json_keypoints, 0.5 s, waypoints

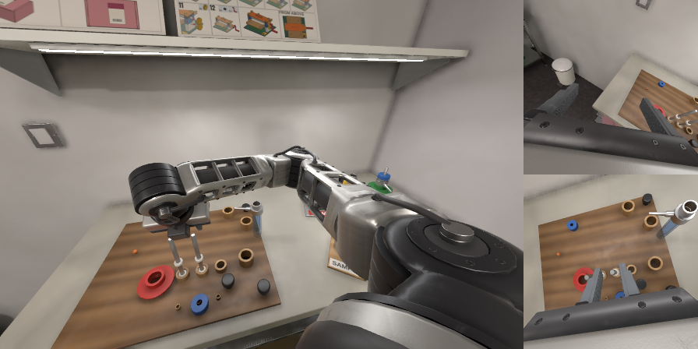R 440 -182 1055, 43 -29 -85, -56 -83 0, 30. L 450 247 1169, 82 -17 -54, -20 -98 1, 110. Base. Head -48 29. Camera 101 -67 1371, 59 -65 -48, -74 -67 0
{"right": {"points": [388.2, -147.5, 1157.8, 454.2, -161.6, 1055.5, 426.2, -203.0, 1055.3]}, "left": {"points": [351.3, 267.9, 1233.5, 437.2, 183.5, 1169.3, 463.0, 310.9, 1167.9]}, "base": [0.0, 0.0, 0.000], "head": [-0.834, 0.500]}

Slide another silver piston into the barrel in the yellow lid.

{"right": {"points": [388.6, -148.0, 1111.9, 454.6, -162.2, 1009.6, 426.5, -203.6, 1009.5]}, "left": {"points": [351.2, 267.9, 1233.5, 437.1, 183.5, 1169.3, 462.9, 310.9, 1167.9]}, "base": [0.1, 0.0, 0.000]}
